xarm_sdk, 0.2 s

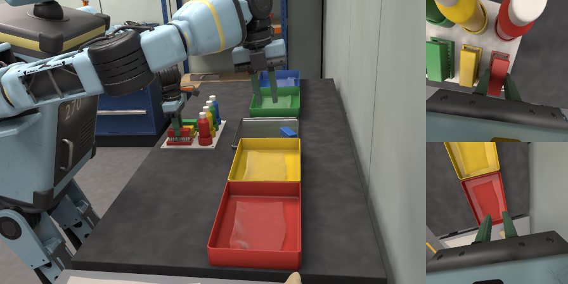R 604 -116 319, 13 -1 -99, 99 -4 13, 24. L 272 352 57, 8 0 -100, -5 -100 0, 29. Base. Camera 632 -1043 618, -16 91 -39, 99 13 -8
right.set_servo_cartesian([604.5, -115.8, 319.1, 172.5, 0.3, 87.7])
right.set_gripper_position(184)
left.set_servo_cartesian([271.9, 352.4, 57.1, -179.8, -4.4, -3.1])
left.set_gripper_position(226)
base.move(0.0, 0.0, 0.0)

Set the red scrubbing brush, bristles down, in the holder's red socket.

left.set_servo_cartesian([272.0, 352.6, 53.7, -179.8, -4.4, -3.1])
left.set_gripper_position(174)
base.move(0.2, -0.1, 0.0)
